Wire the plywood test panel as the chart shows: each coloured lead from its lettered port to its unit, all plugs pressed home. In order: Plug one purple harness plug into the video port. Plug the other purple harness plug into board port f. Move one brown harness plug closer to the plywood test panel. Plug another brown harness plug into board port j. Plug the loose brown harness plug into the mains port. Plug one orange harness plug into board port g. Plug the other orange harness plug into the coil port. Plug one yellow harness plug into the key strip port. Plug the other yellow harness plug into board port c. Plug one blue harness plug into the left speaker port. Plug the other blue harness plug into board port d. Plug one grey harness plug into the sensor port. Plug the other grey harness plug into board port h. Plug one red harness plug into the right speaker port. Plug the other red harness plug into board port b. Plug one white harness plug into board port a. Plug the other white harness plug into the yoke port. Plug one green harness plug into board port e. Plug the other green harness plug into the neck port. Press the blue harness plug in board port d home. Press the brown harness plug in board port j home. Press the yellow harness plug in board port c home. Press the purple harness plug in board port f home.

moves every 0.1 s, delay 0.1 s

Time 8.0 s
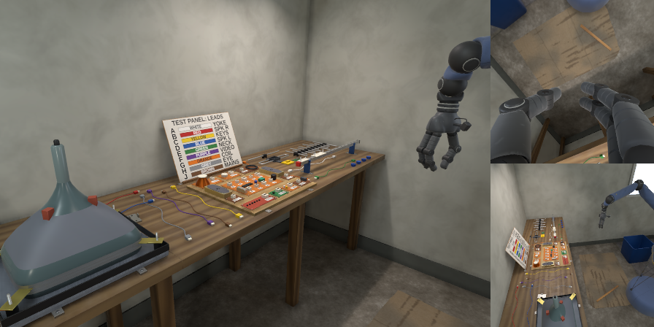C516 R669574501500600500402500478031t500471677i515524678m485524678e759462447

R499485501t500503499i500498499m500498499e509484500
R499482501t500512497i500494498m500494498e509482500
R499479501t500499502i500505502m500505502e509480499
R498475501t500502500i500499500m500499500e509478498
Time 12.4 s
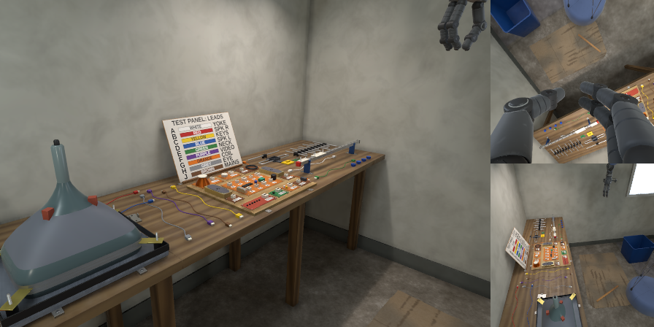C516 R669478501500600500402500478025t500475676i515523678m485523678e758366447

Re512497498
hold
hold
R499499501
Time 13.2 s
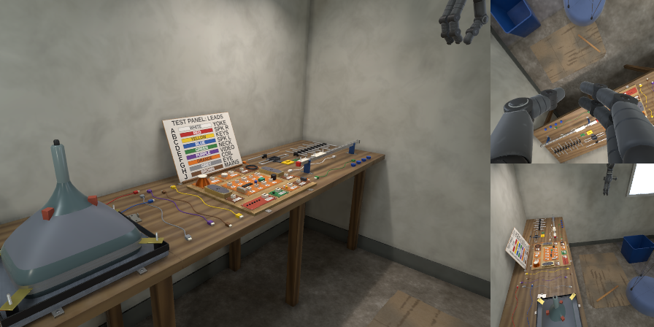C516 R669471501500600500402500478025t500475676i515523678m485523678e759360447

R498474501e512477498
R498477502e511478498
R499481502e512480499
R499486502e512482500
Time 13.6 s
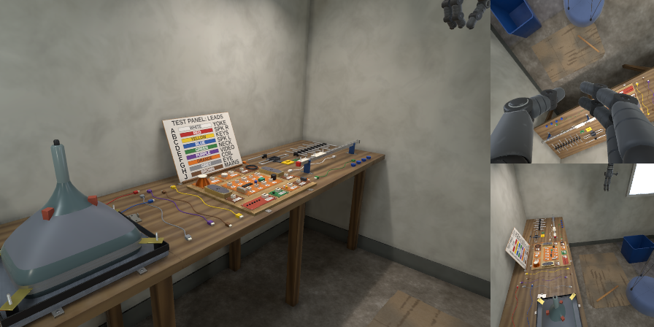C516 R669461501500600500402500478025t500475676i515523678m485523678e758350447

hold
R498500501
hold
hold
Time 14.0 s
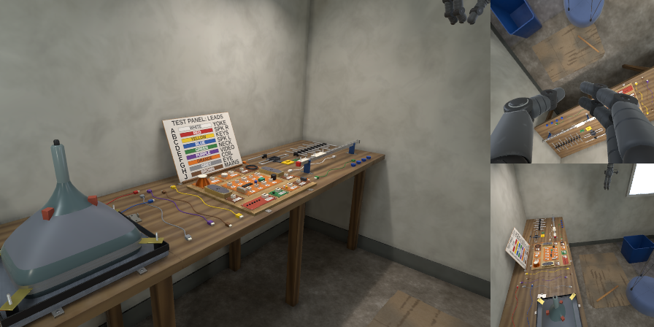C516 R669459501500600500402500478025t500475676i515523678m485523678e758347447

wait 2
R498501501
R498502501
R498504501
R498505501499500500500
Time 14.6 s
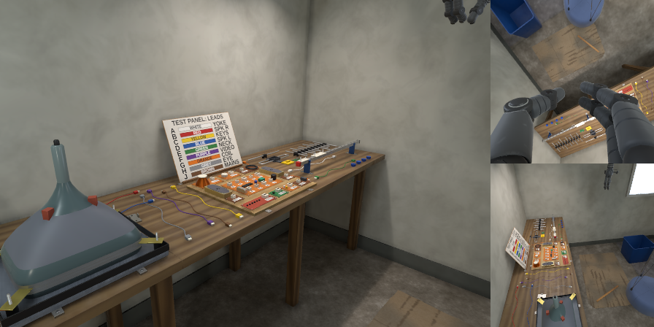C516 R669460501500600500402500478025t500475676i515523678m485523678e758348448

R499506501499500501500
R499508501499500501500
R499509500499500501500e519512504
R498510500498500502500
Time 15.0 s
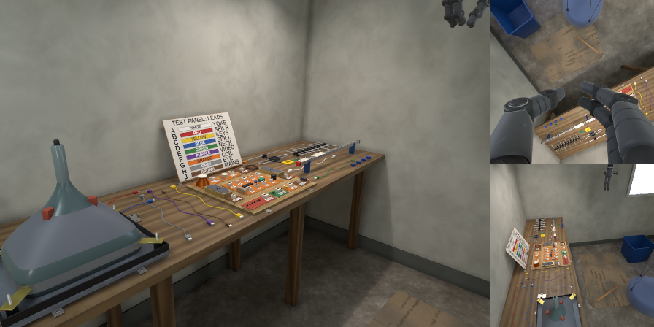C516 R669463501498600498402498478025t500475676i515523678m485523678e760350449

R498512500
R498513500498501502500
R498514500498501502500e521516506
R499515500498500502500e523519506
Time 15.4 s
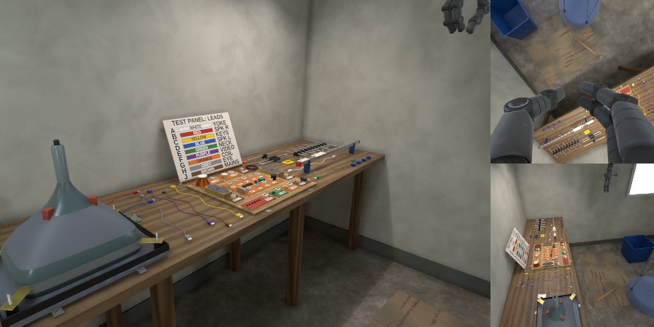C516 R669467500495600495402494479025t500475676i515523678m485523678e763356452

R500517499498500502500e524520506
R500518499498501503500e525521505
R500519499497501503500e525521505
R500520499497501503500e525523505
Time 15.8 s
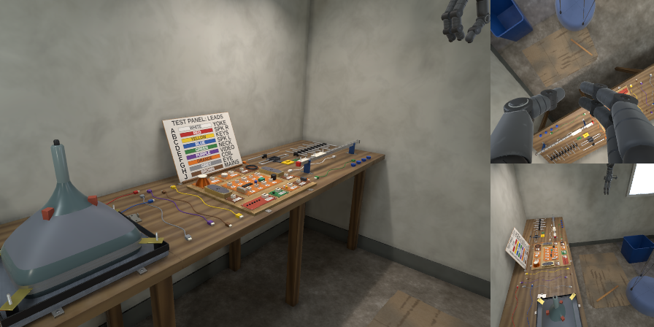C516 R670474499492599492402490480025t500475676i515523678m485523678e767364455

R500521498497501503500e526525505
R501522498497501504500e527527505
R502522498497502504500e529528504
R502522497497502504500e528528503
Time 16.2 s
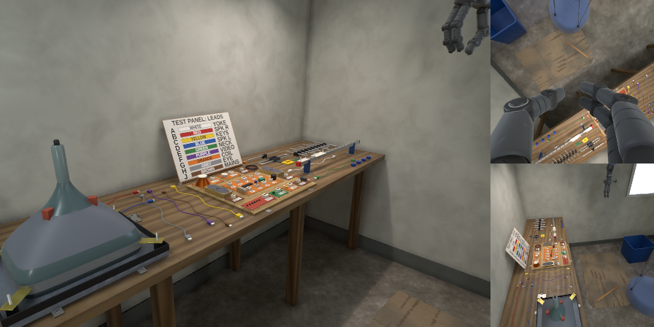C516 R670483498486598489403485483025t500475676i515523678m485523678e773374458

R502524497497502504500e527530503
R502525497497502504500e529531502
R504525497497502504500e530532501
R505525497497503504500e532533499
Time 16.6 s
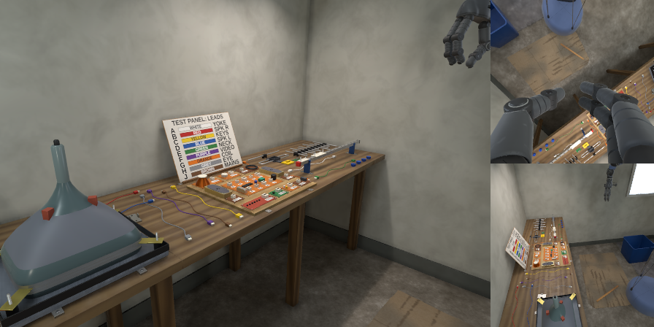C516 R672493496481597485403479486025t500475676i515523678m485523678e780385460

R506526497497503504500e531533498
R507527496497503504500e531535497
R508527496497504504500e532533495
R508527496497504504500e532536494
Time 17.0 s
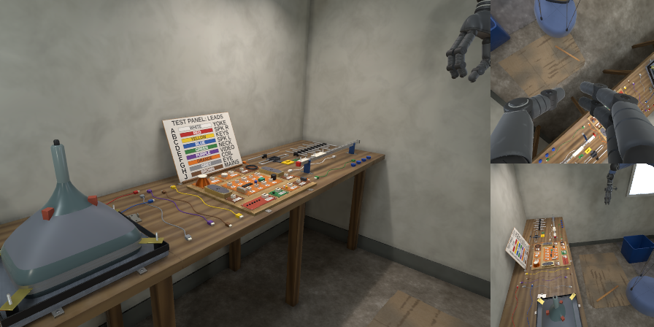C516 R675503494475595482404473492025t500475676i515523678m485523678e789399460

R509527496497504504500e534536492
R510528496497505504500e535535490
R512528495497505504500e534534488
R513528495497505503500e535533487
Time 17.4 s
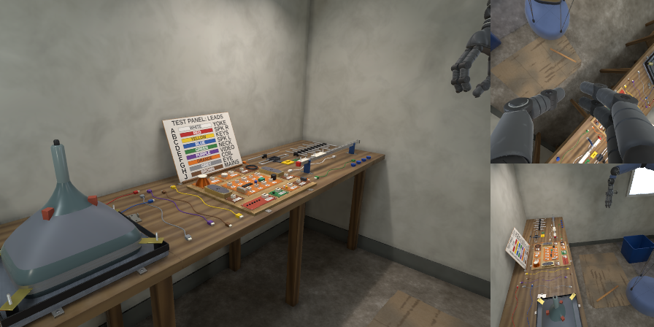C516 R680514491468593480405467499025t500475676i515523678m485523678e798412458

R515528495497505503500e534536485
R516528494497506503500e536535483
R517528494497506503500e535533482
R518529494498506502500e534531479
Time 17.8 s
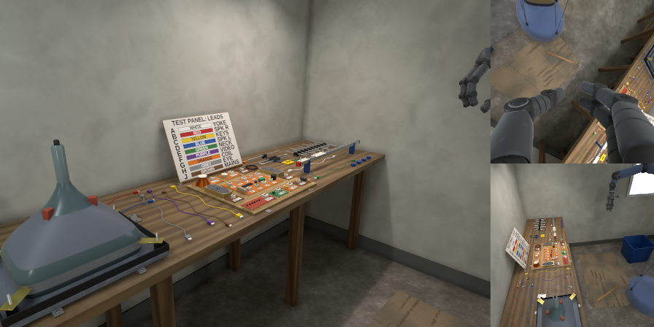C516 R687525489463590479407464508025t500475676i515523678m485523678e808426454

R520528494498506502500e535529477
R521528493498507502500e534528477
R523527493498507502500e535528474
R524527493498507501500e534525473
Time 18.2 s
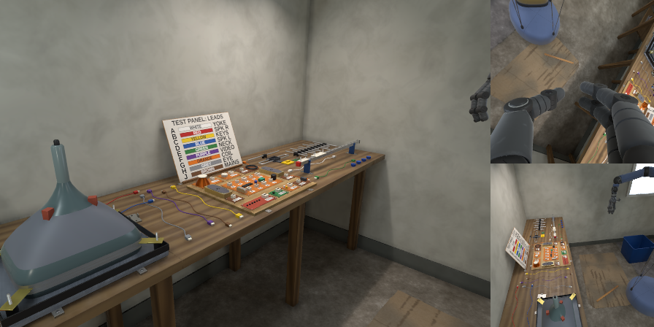C516 R696537485458589480409462518025t500475676i515523678m485523678e819438446

R525527492498507501500e534524471
R526527492498507500500e533522470
R528526492498507500500e533521468
R529526491499507500500e533518467
